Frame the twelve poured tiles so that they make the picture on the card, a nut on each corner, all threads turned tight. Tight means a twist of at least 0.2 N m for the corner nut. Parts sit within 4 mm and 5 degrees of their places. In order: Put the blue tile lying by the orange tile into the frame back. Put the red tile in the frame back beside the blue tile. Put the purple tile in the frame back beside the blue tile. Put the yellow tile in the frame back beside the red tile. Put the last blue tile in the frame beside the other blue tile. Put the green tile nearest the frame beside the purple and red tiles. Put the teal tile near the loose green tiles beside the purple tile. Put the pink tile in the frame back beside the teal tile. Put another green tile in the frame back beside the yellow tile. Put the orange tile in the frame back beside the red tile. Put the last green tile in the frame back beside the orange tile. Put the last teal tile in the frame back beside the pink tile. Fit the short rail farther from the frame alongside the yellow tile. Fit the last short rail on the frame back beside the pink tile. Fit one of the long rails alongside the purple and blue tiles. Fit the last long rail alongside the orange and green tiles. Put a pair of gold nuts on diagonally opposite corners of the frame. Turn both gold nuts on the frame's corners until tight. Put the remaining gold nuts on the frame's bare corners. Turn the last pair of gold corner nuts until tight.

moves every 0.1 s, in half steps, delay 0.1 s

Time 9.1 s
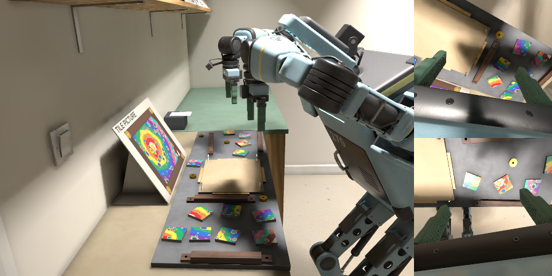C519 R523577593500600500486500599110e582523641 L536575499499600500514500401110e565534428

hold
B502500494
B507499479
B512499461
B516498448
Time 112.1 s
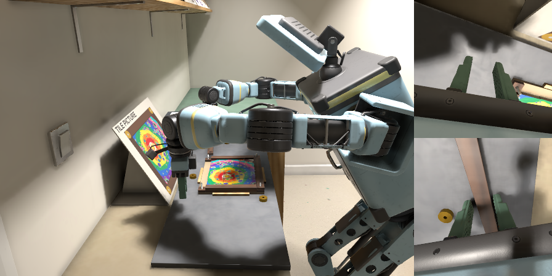C519 R498629612500600501400500501033e565579651 L478621479499600500498500600034e534556426

hold
R500500500500498500467
hold
hold
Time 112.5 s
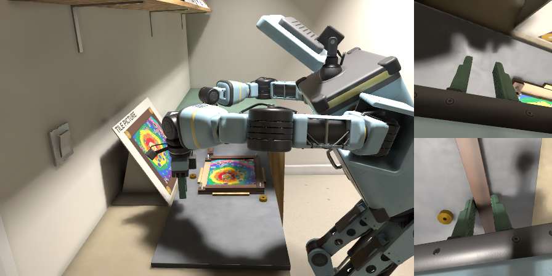C519 R498629612500600501400500500023e565579651 L478621479499600500498500600034e534556426

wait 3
R500498500
R500484500
R500466497
R497452480e490474493
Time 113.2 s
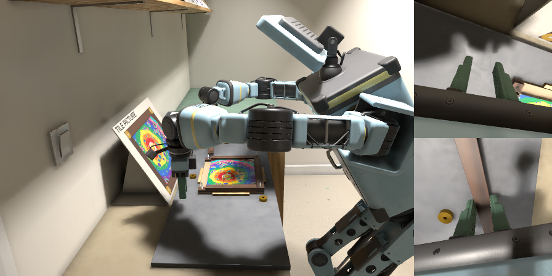C519 R499628612500600501400500500023e565578651 L478621479499600500498500600034e534556426

R496448458500502500500
R494466431
R493486411500502500500
R494498401
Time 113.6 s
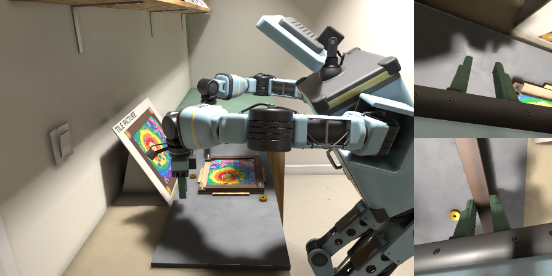C519 R498618603500600502400499501023e561574648 L478621479499600500498500600034e534556426

R493500400499502499500
R493500400497502500500e454498443
R493500400499502501500e457496441
R494500401500502500500e457496435
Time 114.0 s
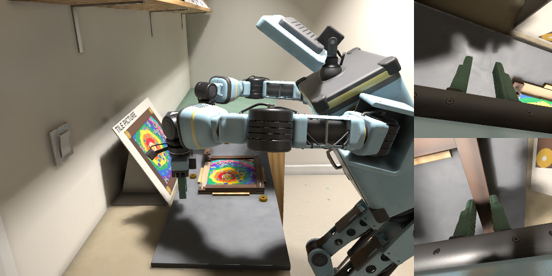C519 R497618582500600501400500502023e551574636 L478621479499600500498500600034e534555426

R494502401500502500500e458500431
R491498401499502501500e461496428
R491498401499502501500e467496427
R494500401500502500500e471496423
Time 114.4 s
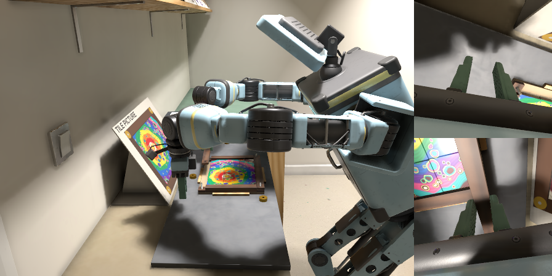C519 R495618558499600502400499504023e540574617 L478621479499600500498500600034e534556426

R494500404500502500500
R494500412
R495500427499502501500
R495502446
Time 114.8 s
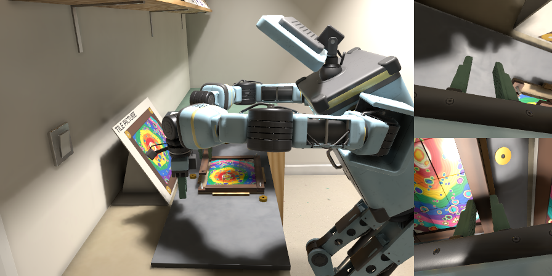C519 R494618540500600502400499505023e536573604 L478621479499600500498500600034e534555426

R497504465
R499504483500500500500
hold
hold
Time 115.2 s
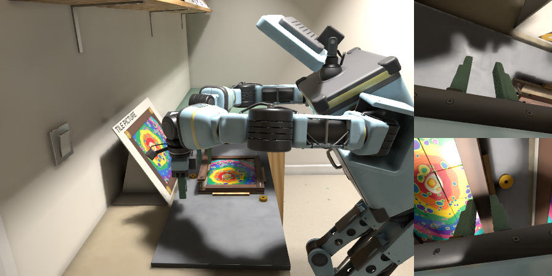C519 R494619531499600502400499506023e535574596 L478621479499600500498500600034e534556426

hold
R500508500
R501514501
R501516501
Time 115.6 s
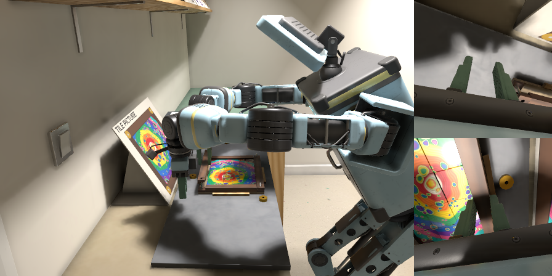C519 R494620531499600502400499506023e535574596 L478621479499600500498500600034e534556426

R501512501
R499510501
R496508502
R496508499
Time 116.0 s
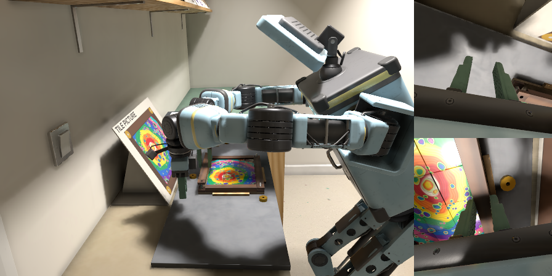C519 R494623532499600501400499506023e535576597 L478621479499600500498500600034e534556426

R499506499
R497510500
R499516501
R499514501
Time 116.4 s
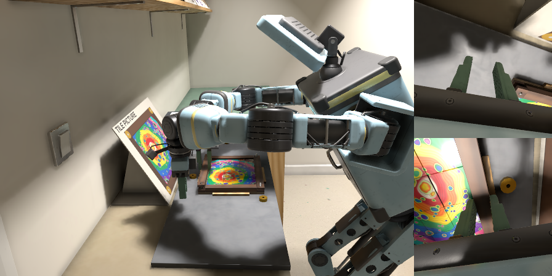C519 R494625531499600502400499506023e535577596 L478621479499600500498500600034e534556426

R499512501
hold
R500502500500500500510
R500500500500500500507
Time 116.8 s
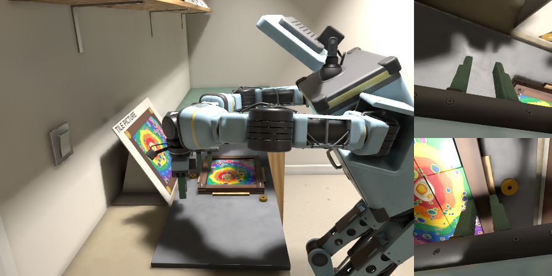C519 R494627531499600502400499506031e535578596 L478621479499600500498500600034e534556426

hold
hold
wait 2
R499484504500498500504e500482506 L502500516
R499468513500496500500e500476511 L503500535
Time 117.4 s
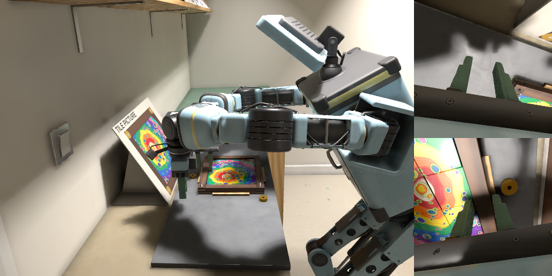C519 R494626531499600502400499506030e535578596 L478621479499600500498500600034e534556426

R497466541500488500500 L505500556
R495478572500478500500 L507500572
R494490594500472500500 L508500585
R495498602500468500500 L507500592
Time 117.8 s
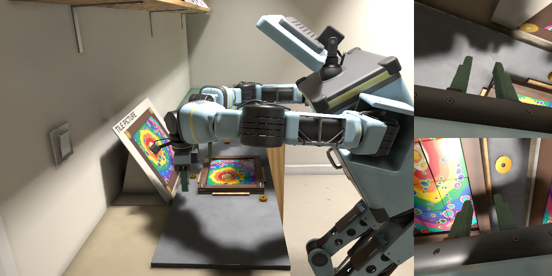C519 R493620545499600502400499491034e537574608 L479621495499600500498500600034e530555437

R495500605500466500500e528496581 L507500595
R493500606500468500500 L509500596
R493500606500468500500 L509500596e490498581
R495502605500466500500 L509500593
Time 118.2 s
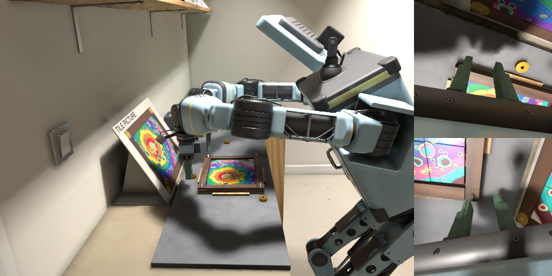C519 R491620568499600501406499467034e544575625 L481621516499600500498500600034e526556453

R495500605500466500500 L507502583
R493498604500468500500e536494553 L506506569
R493500604501468499500e537494548 L504516542
R493500604503468500500e535494544 L501522520
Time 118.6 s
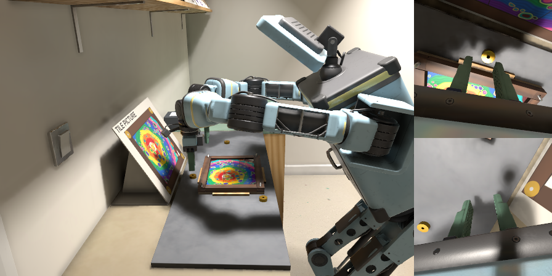C519 R489620591499600501417500444034e551574637 L482622530499600500498500600034e526557467

R495504605501468501500e532498541 L500520506
R495498605500466500500
R495500605500466500500
R495500605500466500500
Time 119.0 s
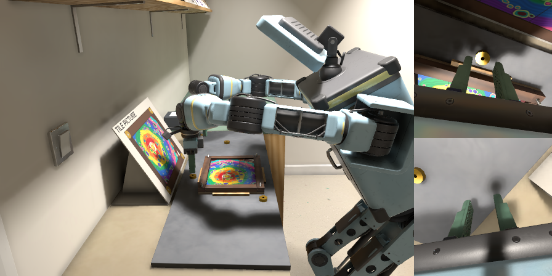C519 R488620611500600501431500427034e557574644 L482625531499600500498500600034e526559468

R495502605500468500500
R495502602501468501500
R496502592501470501500e513494512
R497504579501474499500e506490505
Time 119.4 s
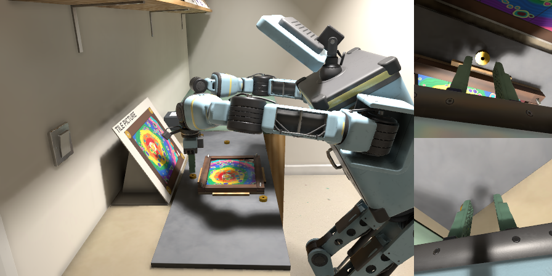C519 R486620635500600500453500412034e562574649 L482625531499600500498500600034e526558468

R497512552501482499500
R498522528501492501500
R498514511501498501500
R500504503
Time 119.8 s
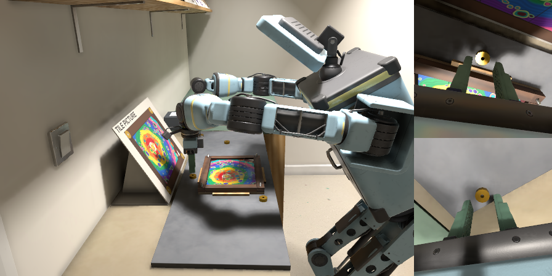C519 R485624643500600501461501408034e563574650 L482625531499600500498500600034e526559468

hold
hold
R500518500 L500518500
R500534500 L500534500
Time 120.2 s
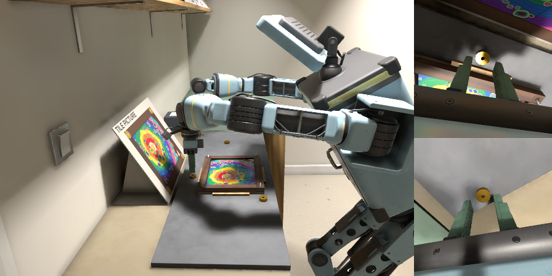C519 R486625643500600501461501408034e563575650 L482626531499600500498500600034e525559468

R500536500 L500536500
R500526500 L499526501500498500500
R501514499 L500514500
R500504500500502500466 L501506499500500500466
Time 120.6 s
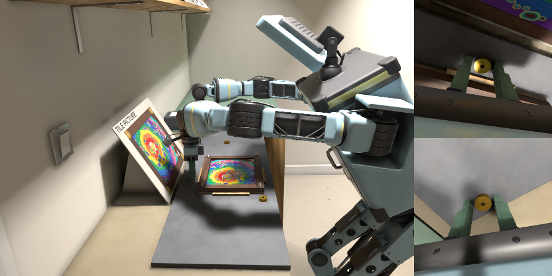C519 R486631643500600501461501408034e563577650 L482632531499600500498500600034e525562468

hold
L499500499
hold
hold
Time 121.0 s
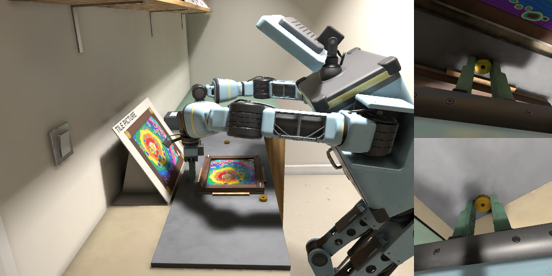C519 R486631643500600501460501408024e563577650 L482632531499600500498500600024e525562468

hold
R500498500 L501496501
R500482500 L500480500
R500464497500498500500 L503460497500498500500
R502450480500492500500 L519446488500490500500
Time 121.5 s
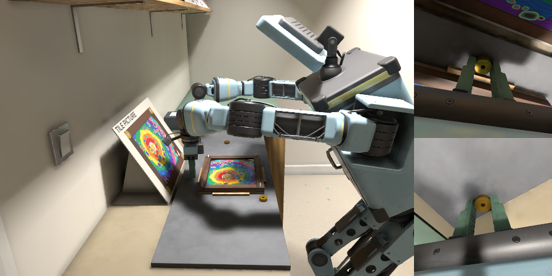C519 R485628643500600501460501408024e563577650 L482629531499600500498500600024e525562468

R504446460500486500500 L540440477500482500500
R506458432500478500500 L564454461500470500500
R510476411500470500500e494488495 L583474449500462497500
R511488401500466500500e490494490 L592486443500458497500
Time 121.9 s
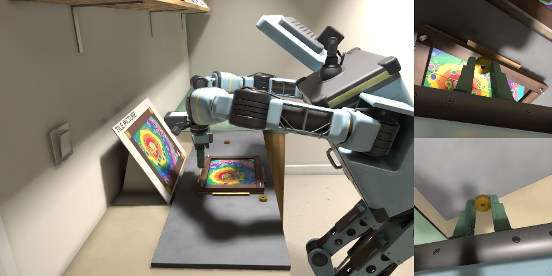C519 R487619630500600501476501403024e562573649 L495619523499600500477499597024e528550454

R510488399499466499500e482494484 L593486445499456499500
R511490398499466499500 L593486445499456499500
R512488399500466500500 L593488445500456497500e530464435
R511488401500466500500 L593488445500456497500
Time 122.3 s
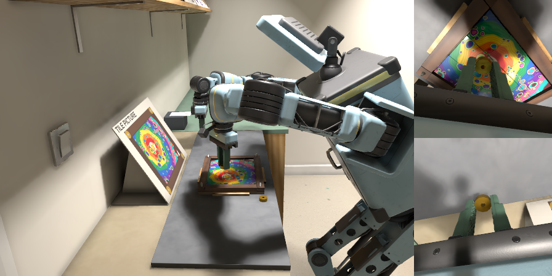C519 R490616610500600501498501400024e559572646 L513616513499600500450499587024e532544442

R511488401499466499500 L593486445501456499500
R511490401499466499500 L585488448500460500500
R511490401500466500500e468492459 L575490455499466499500
R511490401500466500500e466488454 L556492467499474499500
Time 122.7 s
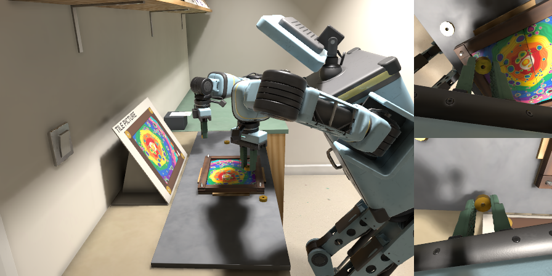C519 R493614589500600501524502403024e553572639 L532613501499600501426499567024e540538428

R510490402500466500500e466490449 L536494479500482497500
R510492411499468499500e470496453 L519498488500490497500
R508490425497474500500
R508496445500482500500
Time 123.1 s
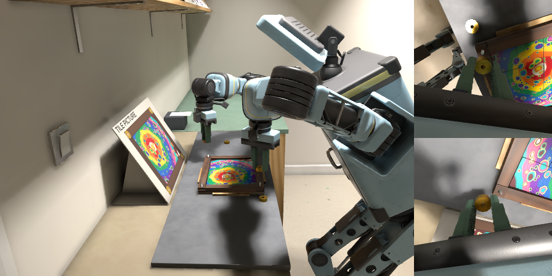C519 R496612567500600501549501413024e544570626 L539613497500600500419500558024e544536423

R503492462500488500500
R502498480500494500500
hold
hold
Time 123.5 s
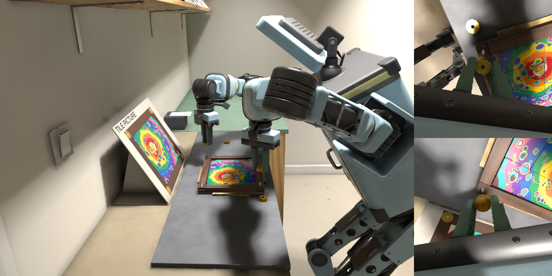C519 R496611562499600502554502416024e543569623 L539612497500600500419500558024e544536423

hold
R499512501 L500514500
R499524501 L501526501e492504509
R499534501 L501534501
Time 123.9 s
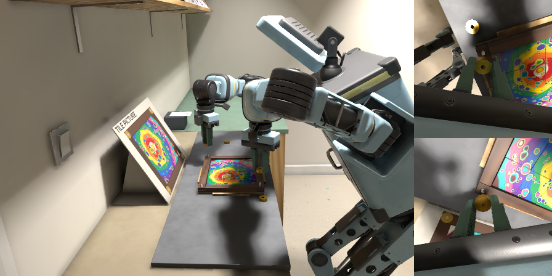C519 R496614562500600502554502416024e543571623 L539615497500600500419500558024e543536424

R499536501 L500536500
R501532501 L500532500
R501524501 L500522500
R500514500 L500514500
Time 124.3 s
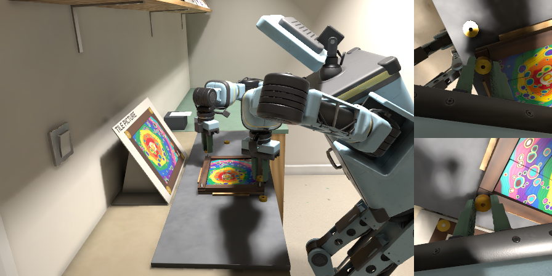C519 R496620562499600502554502416024e543574623 L539621497500600500419500558024e541539425

R500510500 L500510500
R500508500 L500510500
R500510500 L500510500
R500512500 L500510500
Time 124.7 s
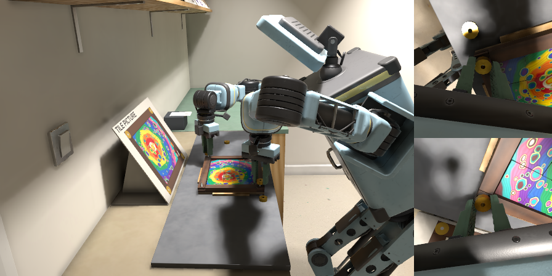C519 R496622562499600501554502416024e543575623 L540624497500600500419500558024e540540425

R500512500 L500510500
L500508500
R499504501500502500500 L500502500499504501500
R499504501500522500500 L500504500500522500500
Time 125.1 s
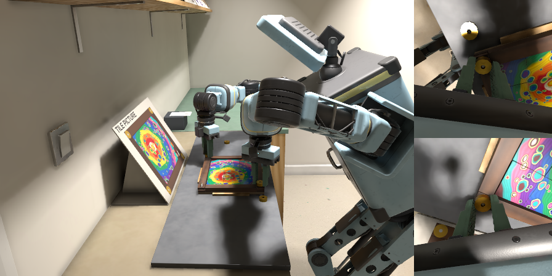C519 R496624562499600502554502416024e543576623 L539625498500600500419500558024e539541426

R499504501500548500500 L500504500500546500500e499504499
R499504501500578500500e500500500 L500504500500574500500
R499504501500600500500 L500504500500598500500
R500504500500610500500 L500504500500608500500
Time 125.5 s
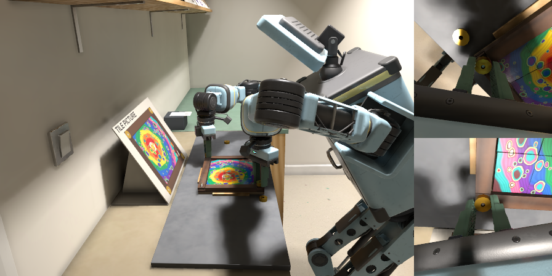C519 R496624562500600501513502401024e543576623 L539625497500600500450500587024e539542426

R500504500500612500500e500500500 L500504500500610500500e497512494
R500504500500612500500 L499502499500608500500
R500504500500612500500 L499502499500608500500
R500504500500612500500e500504500 L499502499500610500500e498512496
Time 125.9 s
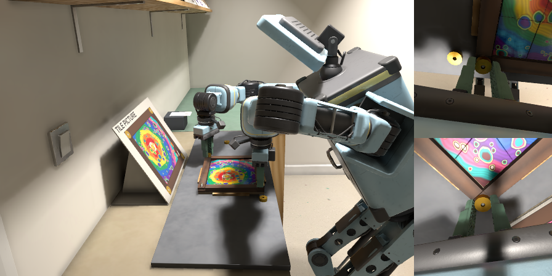C519 R496624562499600502436501424024e543576623 L539625497500600500528500596024e538545424

R500504500500612500500 L499502499500610500500
R499504501500612500500 L499502499500608500500
R499504501500612500500e500502500 L499502499500608500500e499510499
R499504501500612500500 L499502499500610500500
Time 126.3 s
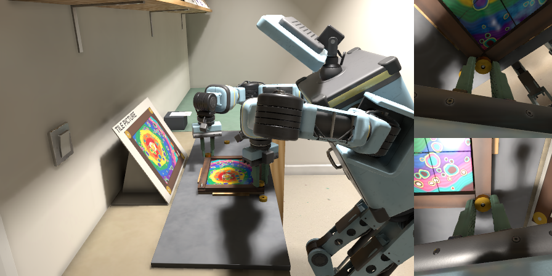C519 R496624562500600502400499507024e543577623 L539625497500600500593500536024e538548423

R499504501500612500500 L500502500500610500500
R499504501500612500500e499504499 L500502500500608500500e497508500
R499504501500612500500 L500502500500608500500
R499504501500612500500 L500502500500608500500
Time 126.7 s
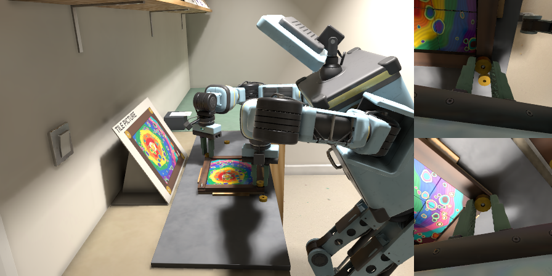C519 R496624562500600501438499578024e543578623 L539625497500600500590500456024e537550423

R499504501500612500500e499502499 L500502500500608500500e499510499
R499504501500612500500 L500502500500608500500
R499504501500612500500 L500502500500608500500e499508499
R499504501500612500500 L500502500500608500500
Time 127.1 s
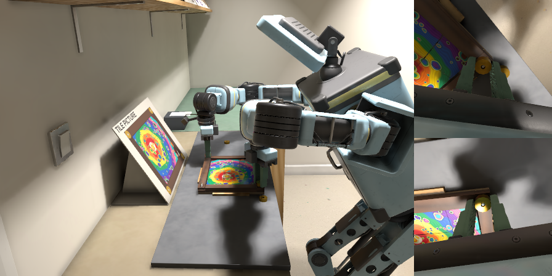C519 R496624562500600501505499600024e543579623 L539625497500600500540500408024e537552422

R499504501500612500500 L500502500500608500500e499508499
R499504501501612499500 L500502500500608500500
R499504501500612500500e500502500 L500502500500608500500e499506499
R499504501501612501500 L500502500500608500500
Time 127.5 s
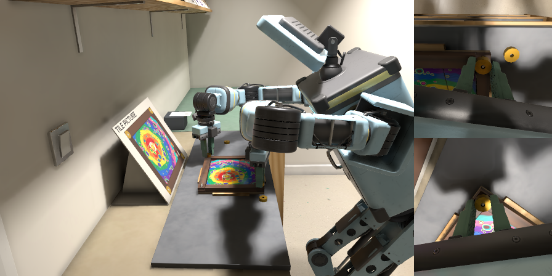C519 R496624562500600501577499563024e543580623 L539625498500600500460500408024e537554422

R500504503500608500500 L501502499500604500500
R500504503500590500500 L501502499500584500500e500506497
R500504503501566499500 L501502499500560500500
R500504503501536499500 L501502499500534500500
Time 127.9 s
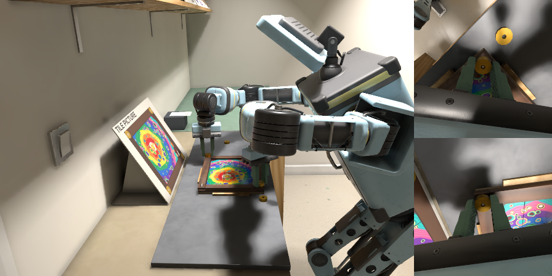C519 R496624562500600501600500497024e543581623 L539625498500600501411500454024e536555422

hold
hold
R500504503501500501511 L501502499499500499511
hold
